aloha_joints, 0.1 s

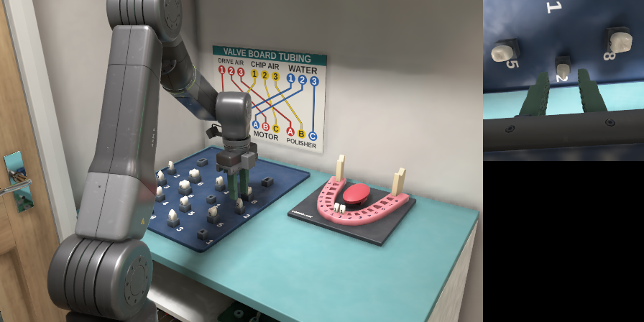R joints -20 40 85 0 55 -68, 558 114 66, 0 0 -100, 100 -3 0, 33. Torso joints 453. Base. Camera -256 -512 595, 73 55 -40, 59 -81 -4
[-0.353, 0.696, 1.478, -0.001, 0.965, -1.185, 0.30, 0.453, 0.000, 0.000, 0.000]

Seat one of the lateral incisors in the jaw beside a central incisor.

[-0.352, 0.721, 1.490, -0.001, 0.929, -1.185, 0.30, 0.453, 0.000, 0.000, 0.000]
